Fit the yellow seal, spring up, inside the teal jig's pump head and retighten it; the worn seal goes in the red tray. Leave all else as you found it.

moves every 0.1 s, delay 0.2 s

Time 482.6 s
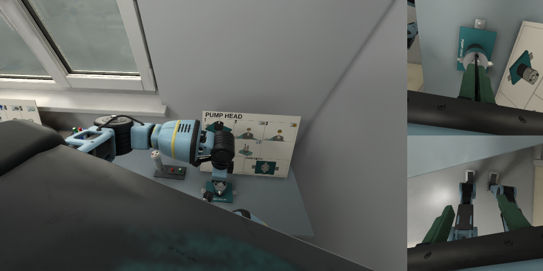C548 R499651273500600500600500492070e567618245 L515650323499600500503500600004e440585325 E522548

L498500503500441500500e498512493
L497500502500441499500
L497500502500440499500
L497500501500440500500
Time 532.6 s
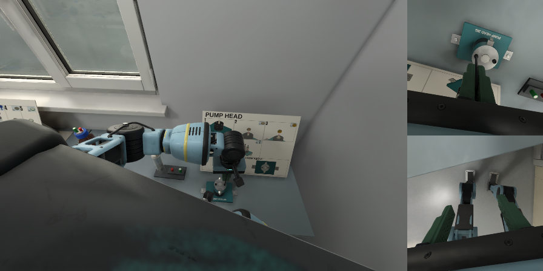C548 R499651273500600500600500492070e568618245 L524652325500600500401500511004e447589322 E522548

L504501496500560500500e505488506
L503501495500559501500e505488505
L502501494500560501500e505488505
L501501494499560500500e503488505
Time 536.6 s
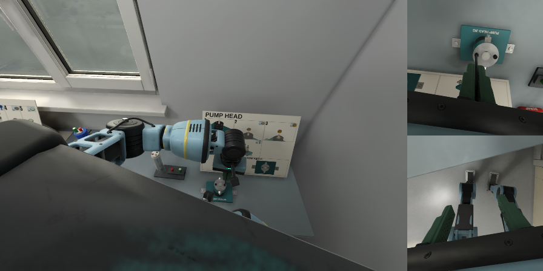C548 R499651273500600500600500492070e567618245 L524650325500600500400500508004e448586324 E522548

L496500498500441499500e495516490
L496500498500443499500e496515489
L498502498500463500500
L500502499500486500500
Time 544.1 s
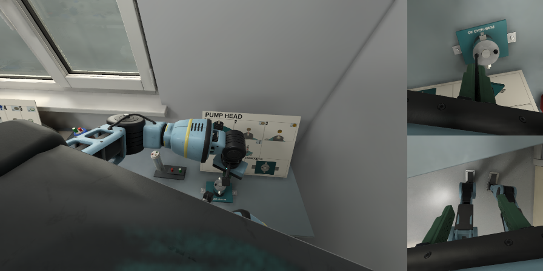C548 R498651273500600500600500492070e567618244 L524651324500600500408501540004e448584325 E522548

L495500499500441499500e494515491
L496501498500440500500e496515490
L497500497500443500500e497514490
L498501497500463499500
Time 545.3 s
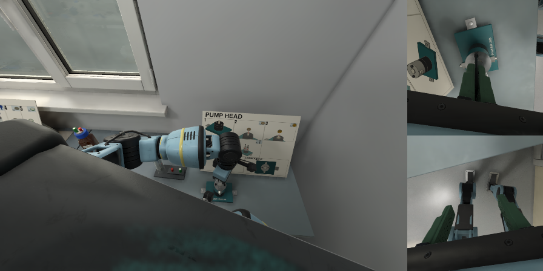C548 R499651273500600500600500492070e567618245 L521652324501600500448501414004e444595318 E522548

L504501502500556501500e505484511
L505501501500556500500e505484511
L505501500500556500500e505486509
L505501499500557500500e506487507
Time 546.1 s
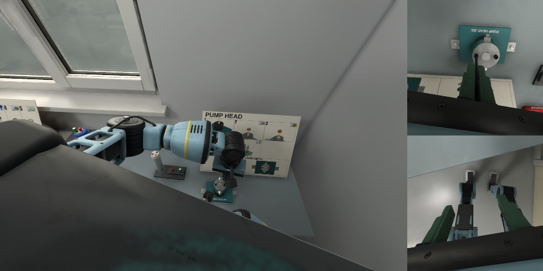C548 R499651273500600500600500492070e567618245 L524652325500600501406499535004e449584325 E522548

L502501495499556501500e505489505
L501501494500556501500e505490504
L500501494500556501500e504490504
L499501494499557501500e503490504
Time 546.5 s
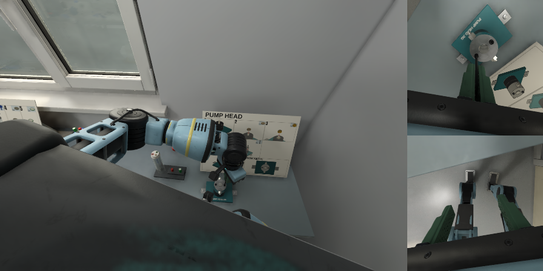C548 R498651273500600500600500492070e567618244 L525652323500600501463500593004e451579327 E522548

L498501494499557501500e502490504
L497501495500556501500e502490503
L496501495500556501500e502490503
L496501496500553501500e502490503
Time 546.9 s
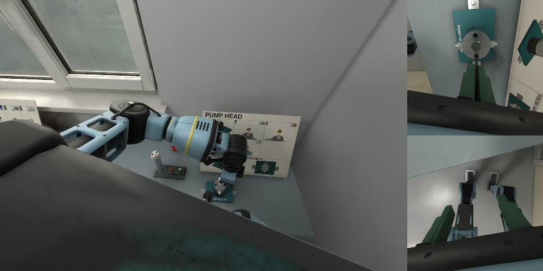C548 R498651273500600500600500492070e567618244 L525652321500600501553499585004e452574329 E522548

L497501497500535501500
hold
hold
hold
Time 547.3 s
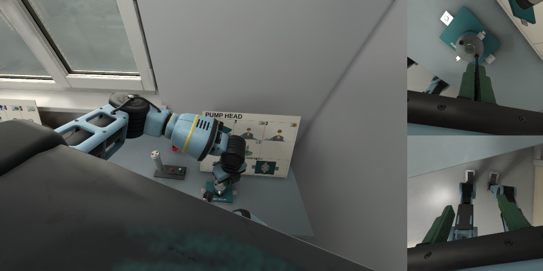C548 R498651273500600500600500492070e567618245 L524652321500600500591500542005e452571330 E522548

L501501499500494500500
L501500499500487500500
L501497499500488500500
L499494499500488500500
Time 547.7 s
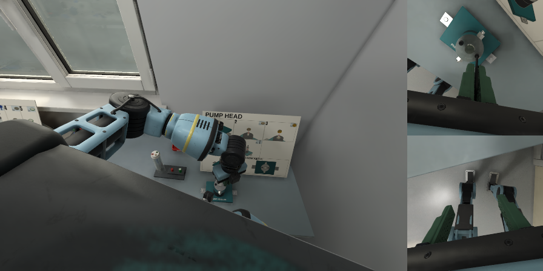C548 R498651273500600500600500492070e567618244 L524652321500600500590500544005e453571330 E522548

L498492500500472500500
L496493502500452500500
L496496504500442500500e492507499
L495496506499440499500e491506499
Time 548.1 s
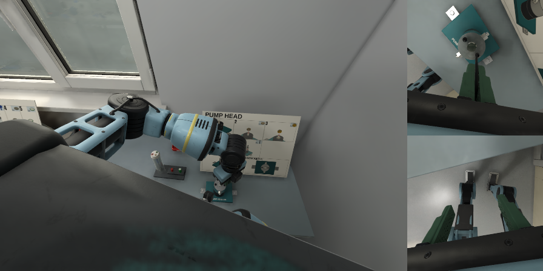C548 R499651273500600500600500492070e567618245 L524651321500600500575500566004e451572330 E522548

L494495506499440499500e490507498
L493495506500440500500e489508497
L492496505500441500500e489509497
L491497504500441499500e488510496
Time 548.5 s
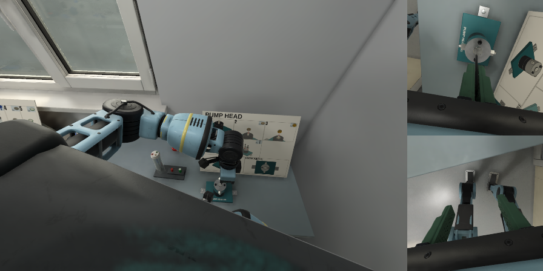C548 R498651273500600500600500492070e567618244 L522648323500600500497500600004e447575329 E522548

L490496504500440499500e487510496
L489496504500440499500e487509496
L489497502499441500500e487510495
L489496503499445500500e488510495
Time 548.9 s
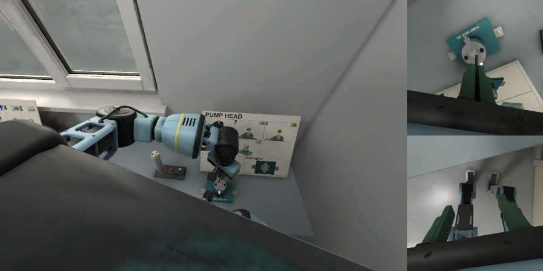C548 R499651273500600500600500492070e567618245 L518647325500600501421500561004e442579327 E522548

L493499501500465500500e492507496
L498503500500487500500e497504498
L501502500
L500502500500500500500
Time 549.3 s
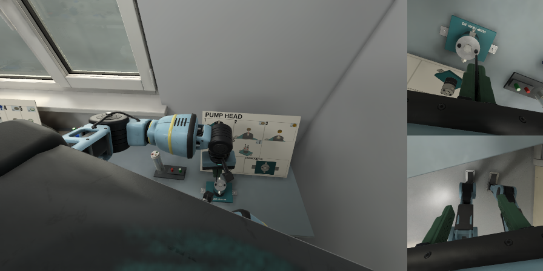C548 R498651273500600500600500492070e567618244 L514646325500600500400500492004e438583325 E522548

hold
hold
L500508500
L500515501
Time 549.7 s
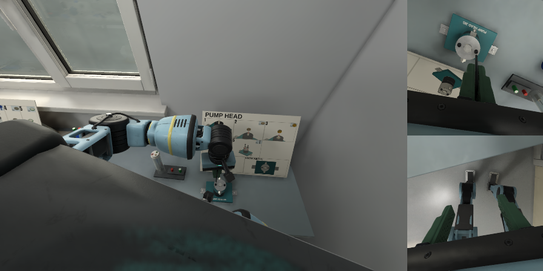C548 R498651273500600500600500492070e567618244 L514646326500600500400500490004e437583325 E522548

L500513500
L500507500
L500505500
L500506500
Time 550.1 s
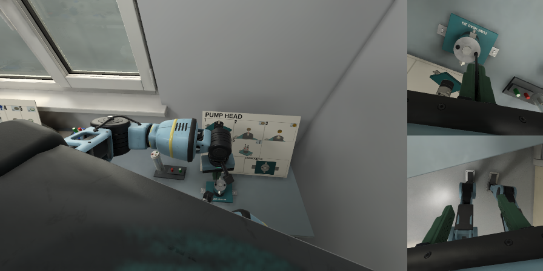C548 R498651273500600500600500492070e567618244 L514651326500600500400500490004e438585324 E522548

hold
hold
hold
L502501499500524500500
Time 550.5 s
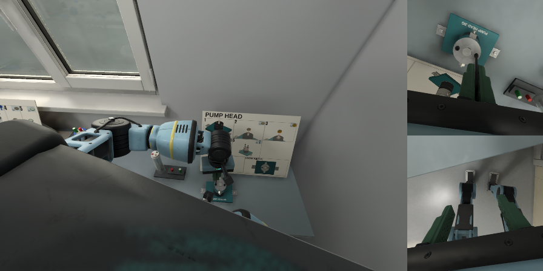C548 R498651273500600500600500492070e567618245 L514652326500600500400500490004e438586324 E522548

L504501499500549500500e505488507
L504501498500559501500e507485508
L504501496500560501500e507487506
L503501495500561501500e506488505
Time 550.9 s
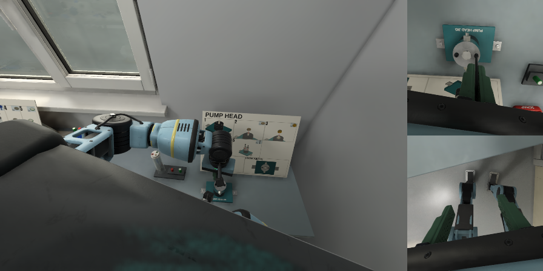C548 R498651273500600500600500492070e567618244 L515652326500600500407500536004e439583325 E522548

L502501495500560501500e506488505
L501501494500560501500e505489505
L500501494500560501500e504489505
L498501494500560501500e503488505
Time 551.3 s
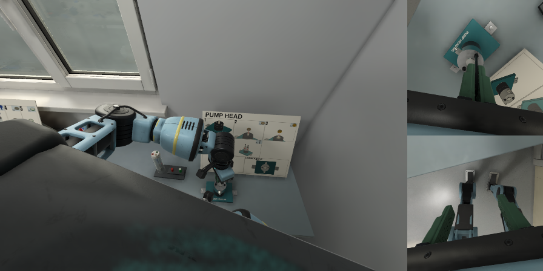C548 R499651273500600500600500492070e567618245 L516652324500600501470499595004e442578328 E522548

L497501494500560501500
L496501495500560502500
L495501496500560502500
L494501497500560502500
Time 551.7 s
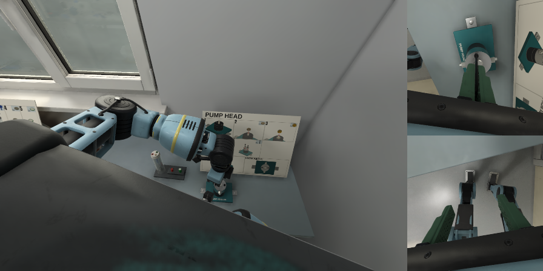C548 R498651273500600500600500492070e567618244 L516652322501600501555499583004e443573330 E522548

L494501498500560502500e502486504
L494501499500560502500e503485504
L494501500500557501500e502488503
L496501500501537501500
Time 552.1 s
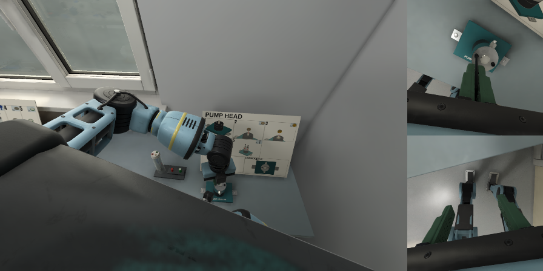C548 R498651273500600500600500492070e567618245 L514652321501600500600499510004e444568331 E522548

L498501499
hold
hold
L500501499500494499500
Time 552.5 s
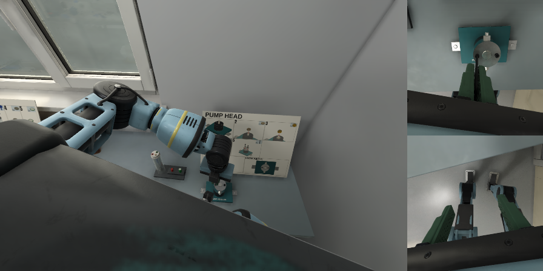C548 R498651273500600500600500492070e567618244 L513652321500600500595501468005e445564332 E522548

L500500498500487499500
L500497498500488500500
L498493499500492500500
L491483500500495501500
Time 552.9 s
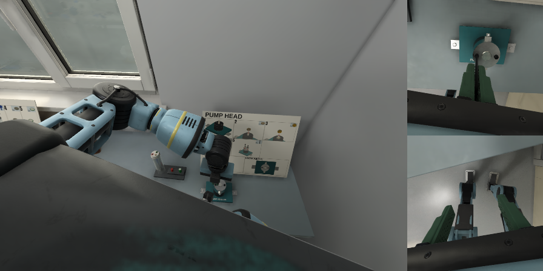C548 R498651273500600500600500492070e567618244 L513652321501600500598499479004e444565332 E522548

L480474501500494501500
L461478503500490502500
L450492503499487500500
L443499505499485500500e443492491
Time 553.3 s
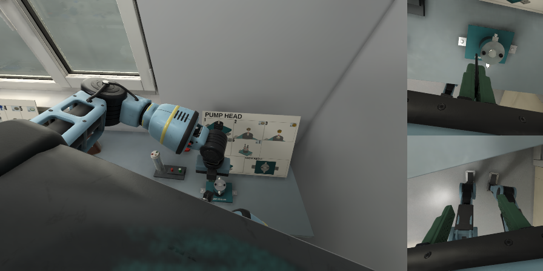C548 R498651273500600501600500492070e567618245 L507646322501600501599499488004e439562333 E522548

L441501505499484500500e442492485
L442501504499484499500e442493480
L441501504499485499500
L441502507499485500500
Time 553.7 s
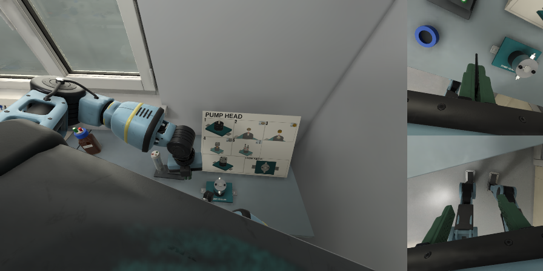C548 R499651273500600500600500492070e567618245 L483645323501600499599499511004e416559329 E522548

L441501509499485500500
L442501511499485500500
L442501513499484500500
L443501516499484500500
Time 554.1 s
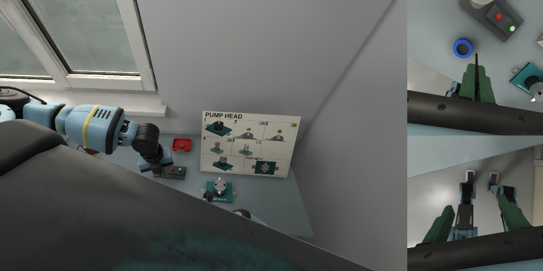C548 R498651273500600500600500492070e567618244 L458645326502600498594498533004e392556316 E522548

L444501517499485500500
L444502518499485500500
L444502519499485500500
L444502520499485501500
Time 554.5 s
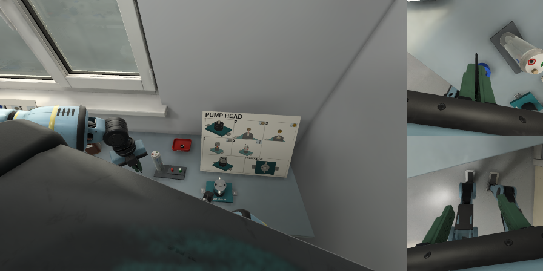C548 R499651273500600500600500492070e567618245 L433646333503600497584499554004e376552301 E522548

L447505519499486501500
L457516515499488500500
L469527511499491500500
L484530506
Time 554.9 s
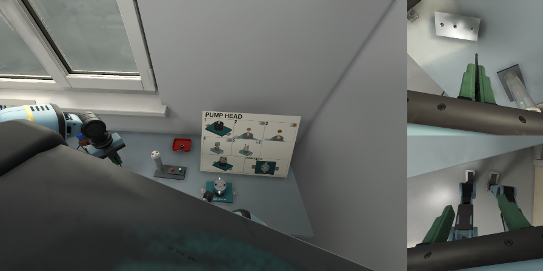C548 R499651273500600500600500492070e567618245 L410648341504600496571500571004e370550291 E522548

L495525502
L499515500501500500500
hold
hold
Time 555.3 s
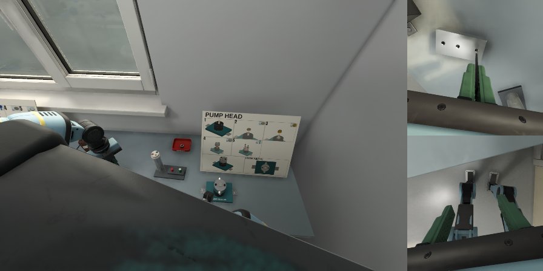C548 R498651273500600500600500492070e567618244 L403659343504600496566500575004e372553295 E522548

hold
L501508500498500498500e505500508
L502516500497500497500
L502516501498500498500
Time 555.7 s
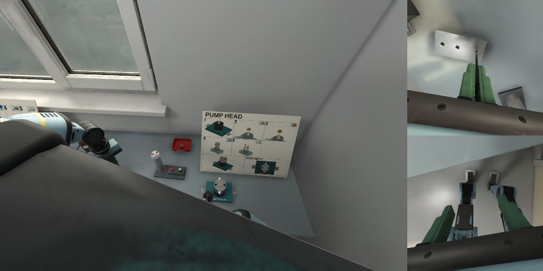C548 R498651273500600500600500492070e567618245 L403660343505600496566500575004e372553295 E522548

L501512499
L500506499
hold
hold
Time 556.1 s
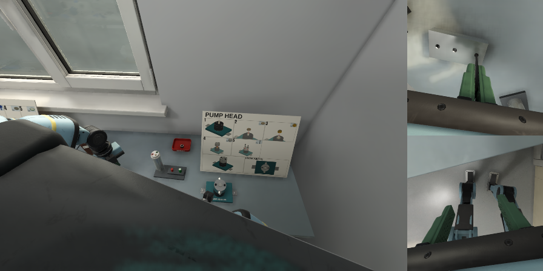C548 R498651273500600500600500492070e567618244 L404666343507600494566500575004e375555299 E522548

L501507500
L501513500
L500510500
L499503500500500500522
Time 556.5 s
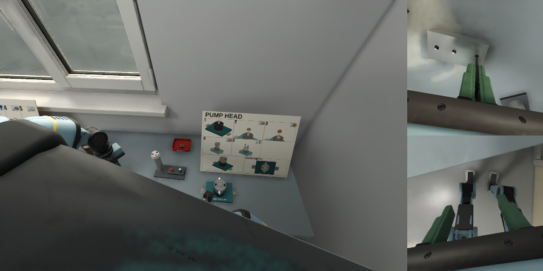C548 R498651273500600500600500492070e567618245 L404668343507600494566500575004e376556300 E522548

hold
hold
hold
hold
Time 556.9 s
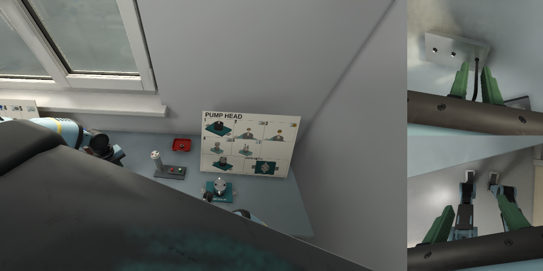C548 R498651273500600500600500492070e567618244 L404670343507600494566500575025e377557301 E522548

hold
L500498500
L500486500
L500473500
L500465500
L500463498
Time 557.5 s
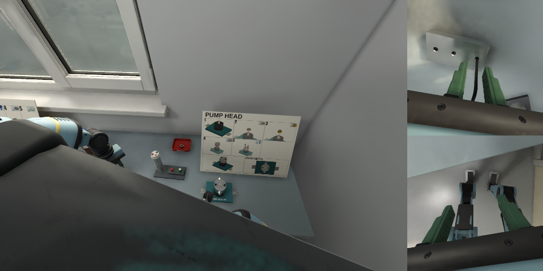C548 R498651273500600500600500492070e567618244 L404665343507600494566500575026e375554298 E522548

L503461492
L507462483
L509471479
L508481480
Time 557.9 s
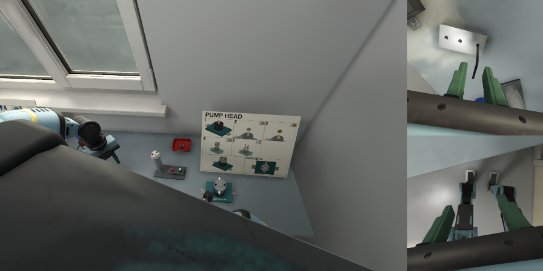C548 R498651273500600500600500492070e567618244 L404651341507600494566500575026e370551291 E522548

L505491488
hold
hold
hold
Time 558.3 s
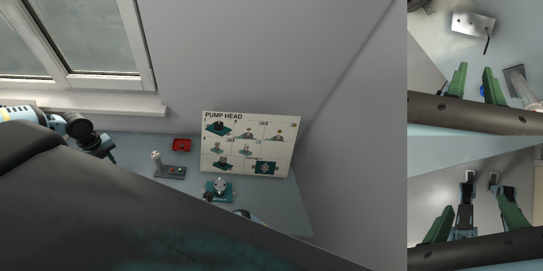C548 R498651273500600500600500492070e567618245 L408642334507600494566500575026e366548283 E522548

hold
hold
hold
hold
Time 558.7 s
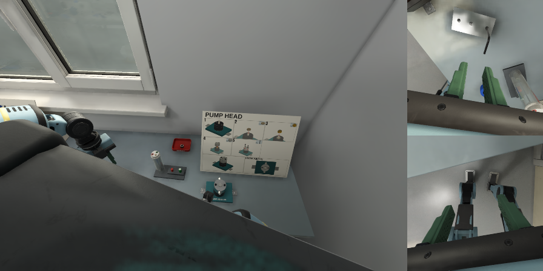C548 R498651273500600500600500492070e567618244 L408642334507600493566500575026e366548283 E522548

hold
hold
hold
hold
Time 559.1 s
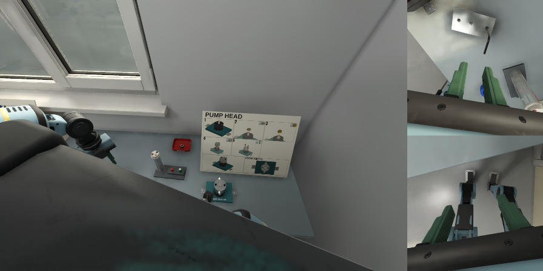C548 R498651273500600500600500492070e567618244 L408642334507600493566500575026e366548283 E522548

hold
hold
hold
hold
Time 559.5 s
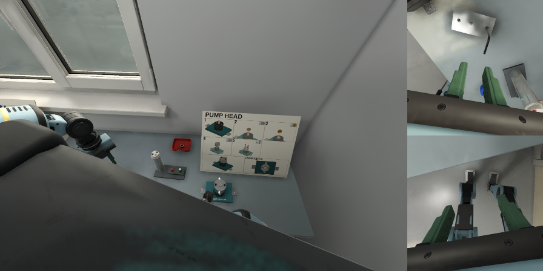C548 R498651273500600500600500492070e567618245 L408642334507600493566500575026e366548283 E522548

done
